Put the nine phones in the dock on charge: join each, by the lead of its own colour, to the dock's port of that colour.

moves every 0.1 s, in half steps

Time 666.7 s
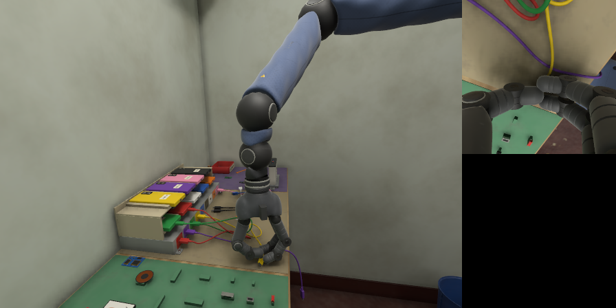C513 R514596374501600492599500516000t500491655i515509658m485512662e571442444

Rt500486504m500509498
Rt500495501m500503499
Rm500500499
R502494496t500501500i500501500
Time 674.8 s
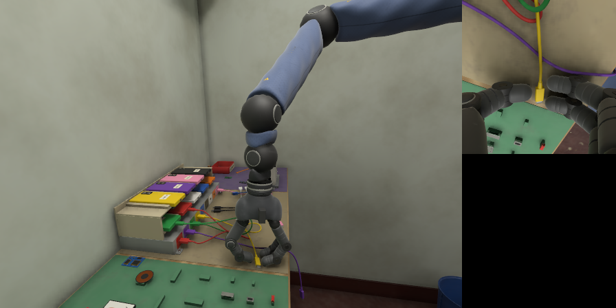C513 R511598373493599493599508507017t500480659i515519660m485519660e573447447

R501508498
hold
hold
Ri500501502
hold
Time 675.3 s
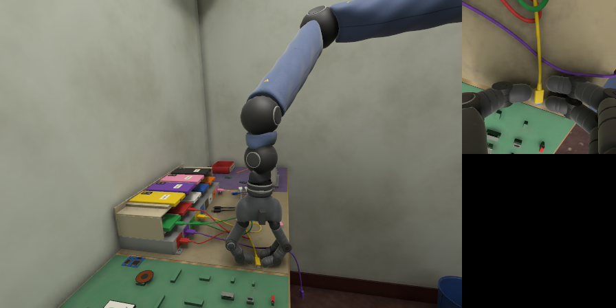C513 R511598373493599493599508507017t500480659i515518658m485519660e573448447

R501502498498500504500i500501503
R501500498499500513500
R503500497498500521500t500504500i500498503m500496500
R503500499498500516500t500505500i500496502m500495500
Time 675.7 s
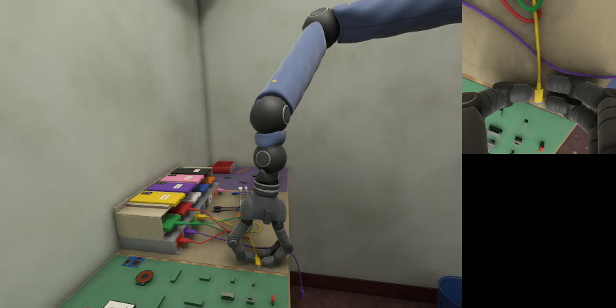C513 R511598373484598492598517507013t500482659i515517659m485518660e575448450

R501502498t500505500i500496501m500495500
Rt500504500i500496501m500495500
Rt500504500i500496501m500495500
Rt500498500i500496501m500500499
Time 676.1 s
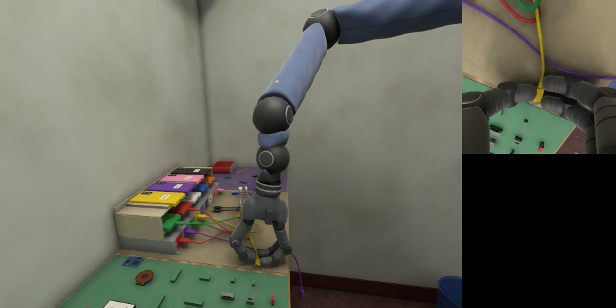C513 R511598373482598492598518507005t500486659i515513659m485513660e576449452

Ri500496501
Rt500501499i500501501m500499500
R499498497t500505498i500499500m500496500
R499486497499500497500m500496499
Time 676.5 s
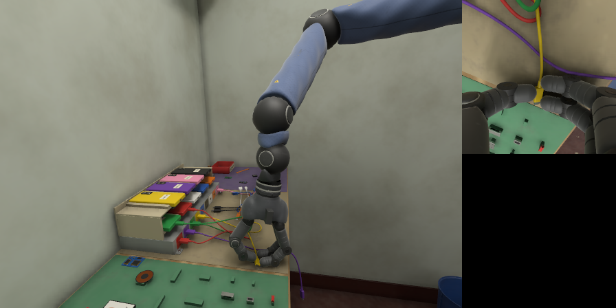C513 R511598373483598492598518507004t500486658i515512660m485512660e576449452

R499470497499498491500e496478494
R499460497498498488500e495470491
R499462497498500488500t500503498i500498499m500496498
R500474500t500504498
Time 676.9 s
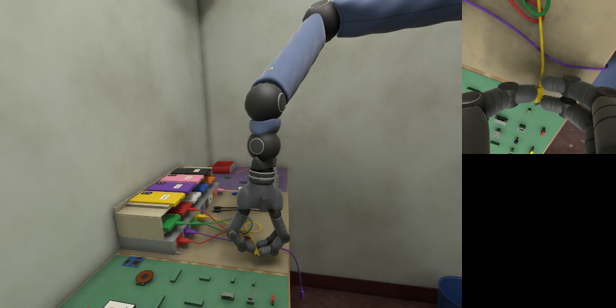C513 R511590373490599490599511507003t500487658i515512660m485513661e576443450

R501490498i500497498m500495497
hold
hold
R501514498503500499500t500505498i500496498m500493497
R501528498
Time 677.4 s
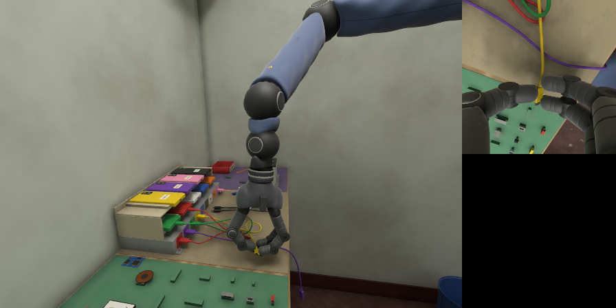C513 R511591373491599491599510507002t500487658i515512660m485513661e575443450

R502532496504500500500t500506497i500495497m500493496
R502528496t500505498i500496498m500494497
R501516498t500501499i500499499m500498499
R501504498t500499500i500501500m500501500
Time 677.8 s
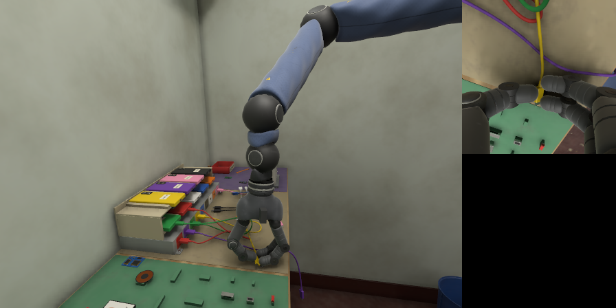C513 R511597373491599493599510508002t500487658i515512660m485513661e573447448

Rt500497500i500502500m500502500
Rt500496500i500504500m500504500
Rt500495500i500505500m500505500
Rt500495500i500505500m500505499
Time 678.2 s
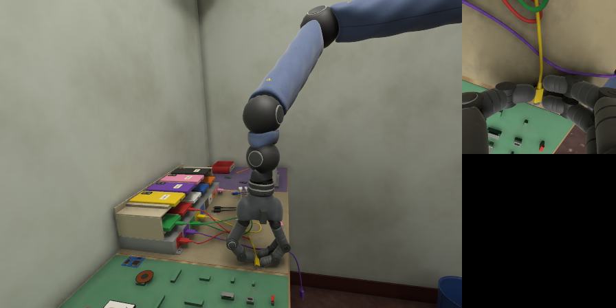C513 R511598373491599493599510508010t500483658i515515660m485516661e573447448

hold
Rt500498501
hold
R499498497i500501500
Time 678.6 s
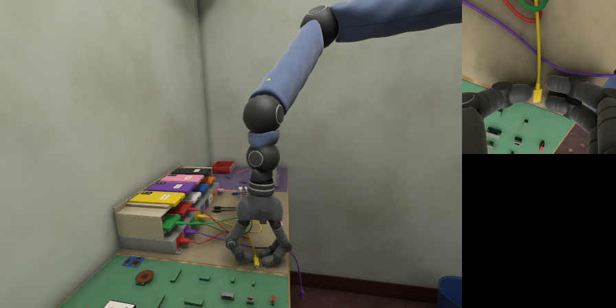C513 R511598373491599493599510508017t500480658i515518660m485519660e573447448

R495498496501498498500
R492498494501496498500
R493498495502496501500
R497500497
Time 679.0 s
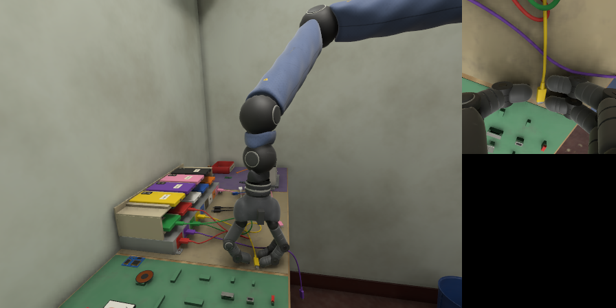C513 R509598373492599493599509510017t500480659i515519660m485519660e572447446

R501502498
R501504498
Ri500500501
hold
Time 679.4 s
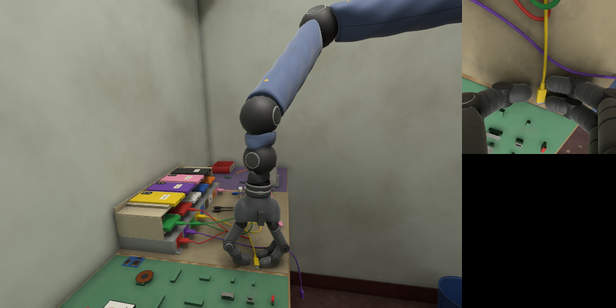C513 R509598373491599493599509510017t500480659i515519659m485519660e572448446

Ri500501502
hold
Rt500504500i500498502m500496500
Rt500505500i500497501m500495500
R501500498t500505500i500496501m500495500
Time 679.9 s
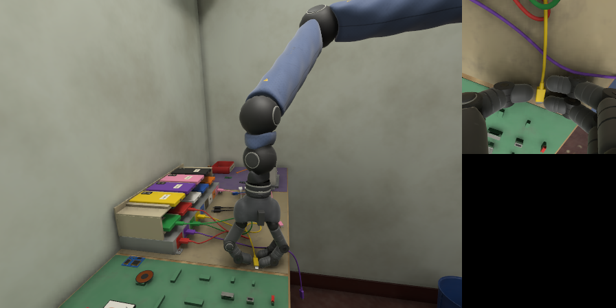C513 R510598373492599494599509510012t500483659i515518659m485517660e572448446

Rt500504500i500496501m500495500
Rt500503500i500496501m500495500
Rt500498500i500496501m500500499
Ri500495500m500501499
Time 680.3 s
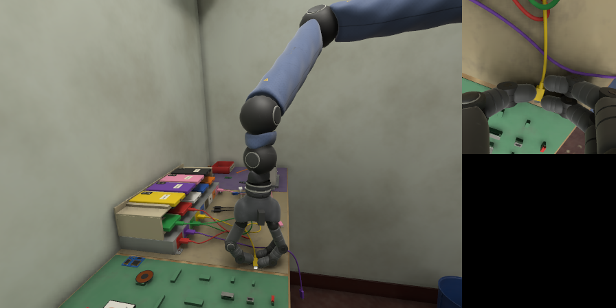C513 R510598373492599494599509510007t500485659i515515660m485513661e572448446

Rt500501499i500499500m500498499
Rt500505498i500499499m500495499
Rt500507497i500498499m500494498
Rt500507496i500497498m500494497
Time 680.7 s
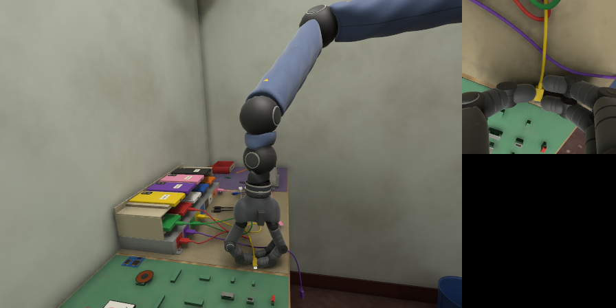C513 R509598373491599493599509510006t500485659i515513659m485513660e572448446

Rt500506497
hold
hold
R501498498t500507496i500496498m500492497
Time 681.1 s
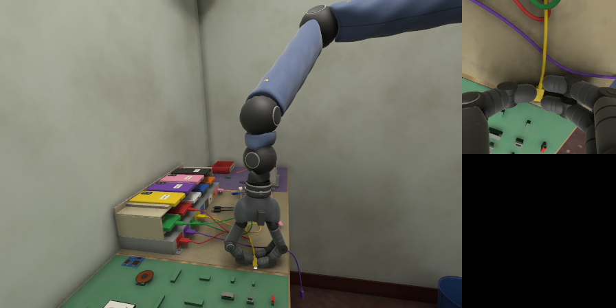C513 R509598373491599493599509510005t500486658i515513659m485513660e572448446

R501496498t500508496i500495498
R501494498m500492496
R501494498
R501490498
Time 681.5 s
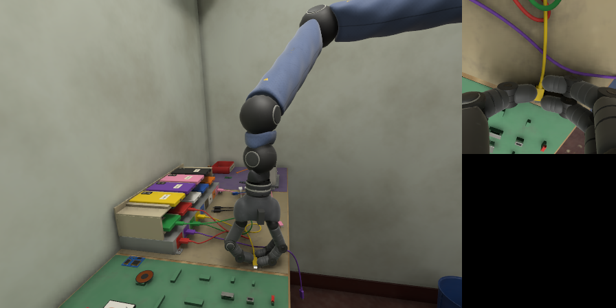C513 R509598373491599493599509510005t500486658i515513659m485513661e572447446

R501484498498500499500
R499482497497500497500e500488500
R499482497496500494500e500490500
R499486497
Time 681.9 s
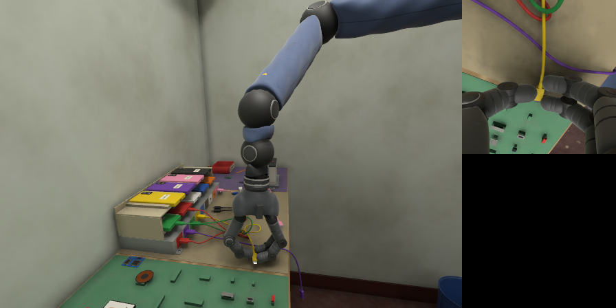C513 R509594373493599491599507510005t500486658i515513659m485513661e573445447

hold
R501496498
hold
hold
hold
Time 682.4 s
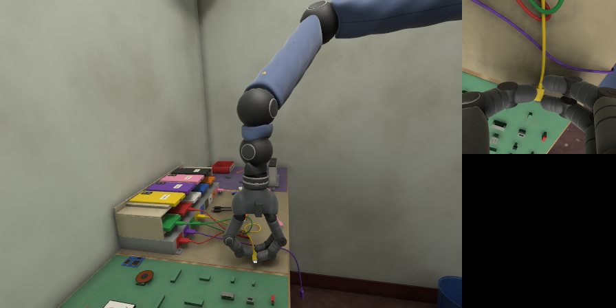C513 R509594373494599491599507510005t500486658i515513659m485513661e573445447

R508474506499512497500
R517450516495528496500
R523430523493540495500
R528418527493546495500
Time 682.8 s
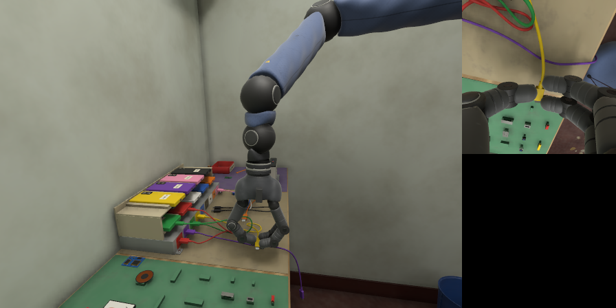C513 R513585376494599489599505491005t500486658i515513659m485513661e579441454

R525412530493552495500e555462555
R521412533491556496500
R512418533490558498500
R505422541490562498500
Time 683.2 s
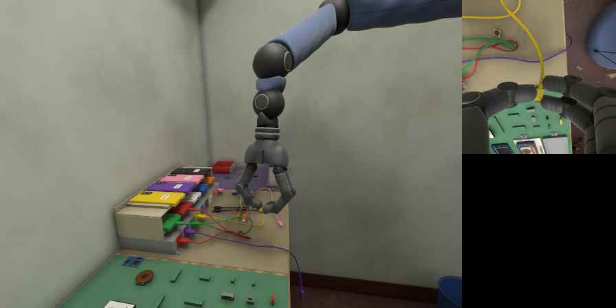C513 R517565384490598485587501450005t500486658i515513659m485513661e593433467

R495430543489564500500e559486546
R486436544493562501500e551484539
R482438542494562504500e547486533
R481442542494566504500
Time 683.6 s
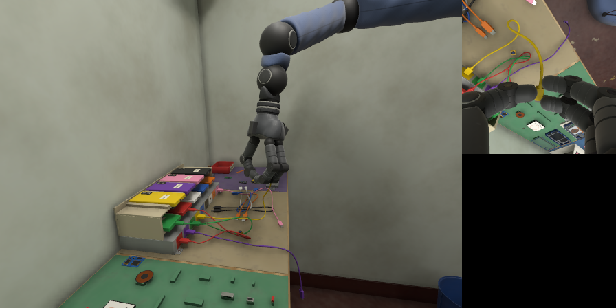C513 R514551394481597485553498415005t500486658i515513659m485513661e605430476

R473446539494566504500
R463458537494562504500
R442484526495556502500e481504488
R423510514496548498500
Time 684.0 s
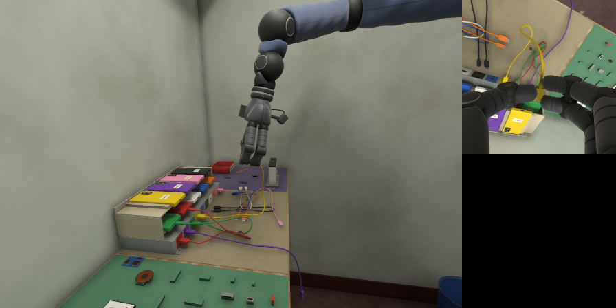C513 R506543403473596491508493401005t500486658i515513659m485513661e607429477

R414530499498536495500
R420544490497522492500
R428550490496514494500
R440550493495508496500
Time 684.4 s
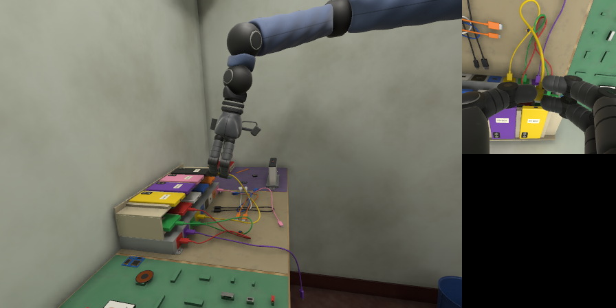C513 R488552403477597493487490401005t500486658i515513659m485513661e593436467

R450548495496502498500e458536465
R454550496496498498500
R456548497498496499500
R458546498498496499500
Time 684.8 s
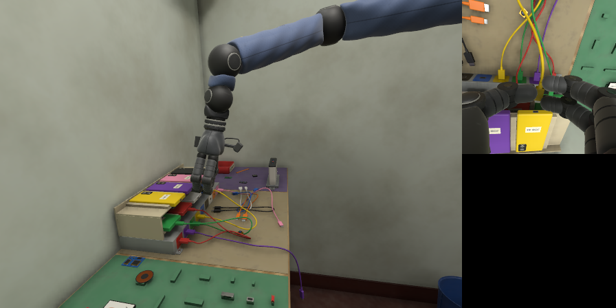C513 R477563403479597490487487402005t500486658i515513659m485513661e585444460

R461532499498498499500
R470516500
R484504502
R496498498
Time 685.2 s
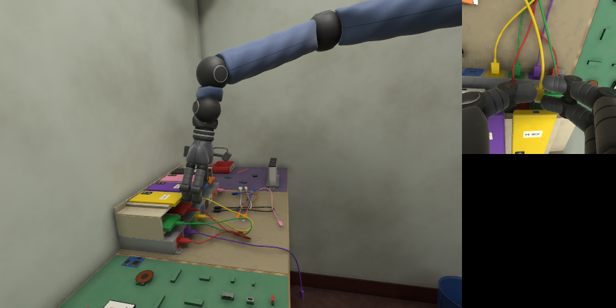C513 R470569404480597489487486402005t500486658i515513659m485513661e580448456

hold
hold
R491498496517500507500
R484498496528500511500m500491496
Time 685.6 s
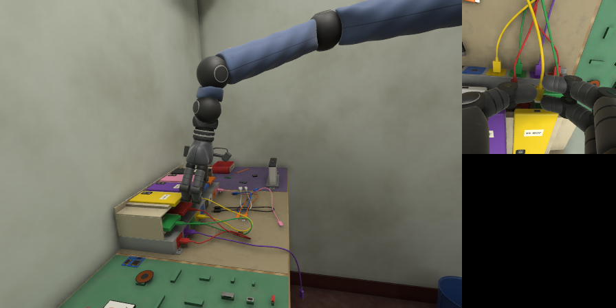C513 R469569404478597493488491401005t500486658i515513659m485513661e579447455

R483496493520500508500
R486498498
R488498502e490498487
R490498502e493498491
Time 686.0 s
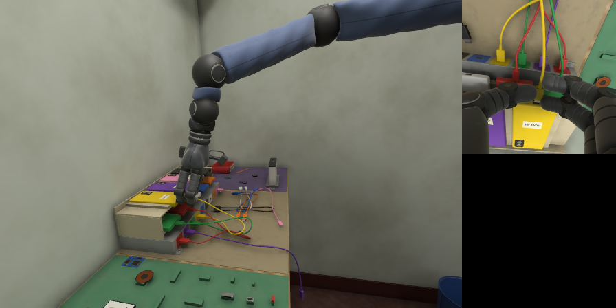C513 R466569404475597502488499401005t500486658i515513659m485513661e576445451

Re494506493
hold
hold
hold
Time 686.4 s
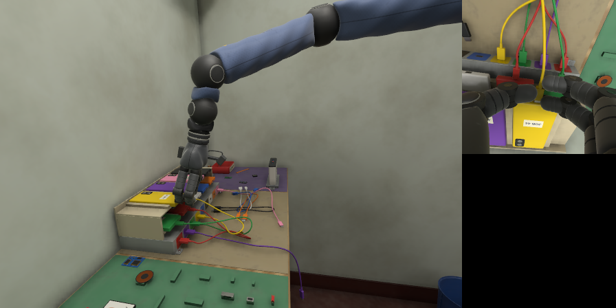C513 R465569405475597502488499401005t500486658i515513659m485513661e575445450

R503496497
hold
R504498495
R502500494
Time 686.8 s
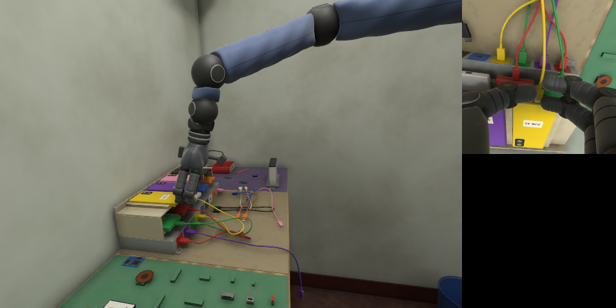C513 R465569404475597502488499401005t500486658i515513659m485513661e576445451

R497500497
R494498498
hold
hold
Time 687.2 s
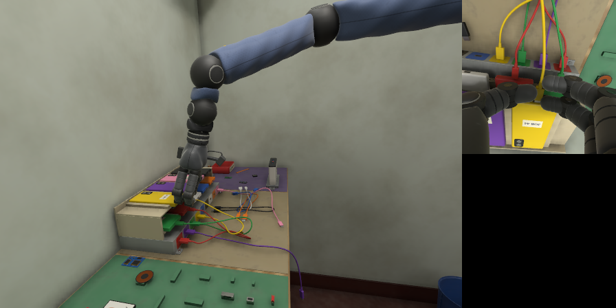C513 R464569404475597502488499401005t500486658i515513659m485513661e575445450

hold
R501498498
R500498500
hold
R498498499
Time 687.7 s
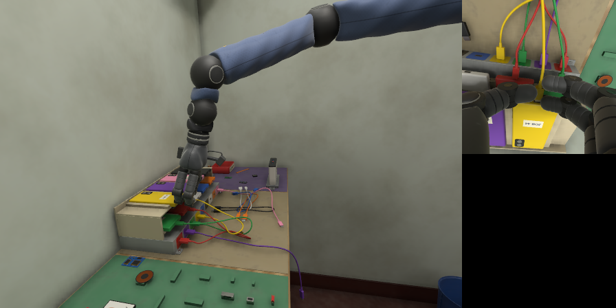C513 R464569405475597502488499401005t500486658i515513659m485513661e575445450

hold
R499498497
hold
hold
R501498498496500500500t500511493i500493496m500489494
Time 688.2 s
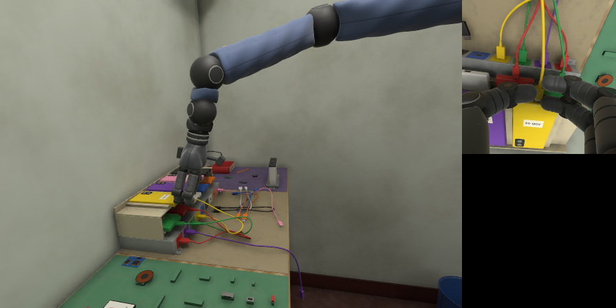C513 R464569405475597502488498401004t500486658i515513659m485513661e575445450

R501498498488500502500t500512493i500492496m500488494
R501498498486500503500
R500498500488500502500
R499498497498500499500
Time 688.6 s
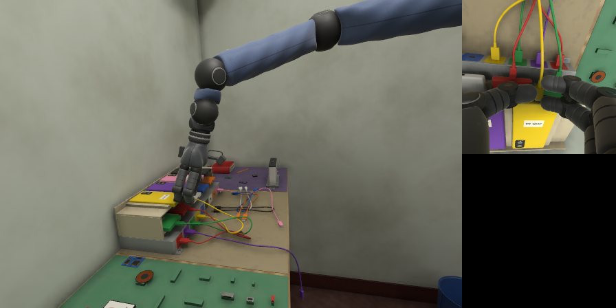C513 R464569405474596493488490401004t500486658i515512659m485513661e579448454

R497498497507500499500
R495498496509500499500
R495498496507500499500
R496498498504500500500
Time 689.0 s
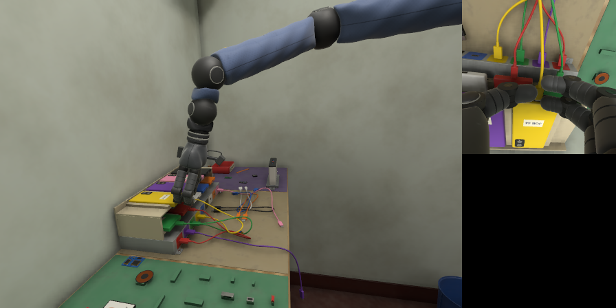C513 R464569405474597498488495401004t500486659i515512659m485513661e577447452

hold
hold
hold
hold
R496498498496500500500t500517489i500488494m500484491
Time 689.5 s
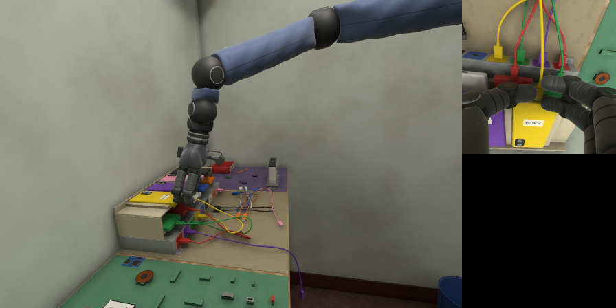C513 R464569405474597498488495401004t500486659i515512659m485513661e576447452

R494498500491500501500t500519488i500487493m500482490
R494498500500500500500t500519487
R492498499511500500500i500487492
R490498498507500499500t500519487
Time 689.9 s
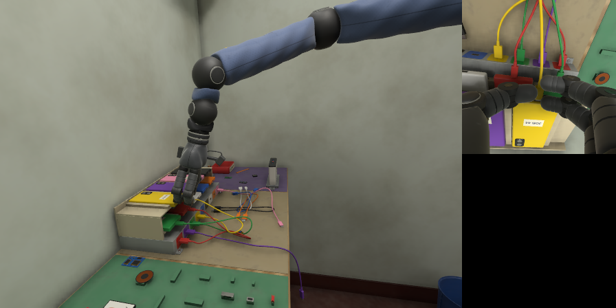C513 R464569405474597499488496401003t500486659i515511659m485513661e576447452

R489498500498502499500
R488498502496502500500
R490498502
hold
